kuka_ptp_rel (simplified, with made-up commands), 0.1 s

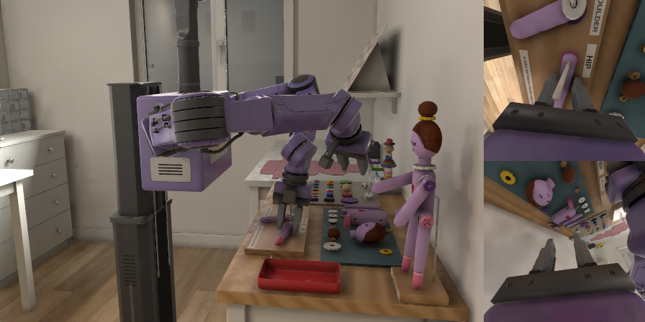R joints 111 61 74 113 -41 -57 -10, 500 -107 213, 17 69 -71, -92 36 13, 37. L joints 106 3 65 103 -47 -77 14, 332 -65 36, -14 3 -99, 98 -12 -14, 32. Torso joints 680. Base. Camera 451 -1228 438, -20 96 -19, 98 20 -2

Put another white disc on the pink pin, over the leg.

R: PTP_REL {A1 0.06, A2 -0.01, A3 0.04, A4 -0.06, A5 0.11, A6 -0.11, A7 0.03}
L: PTP_REL {A1 2.17, A2 0.83, A3 1.72, A4 0.39, A5 3.12, A6 -2.23, A7 0.27}
SET_torso({t1 -0.8})
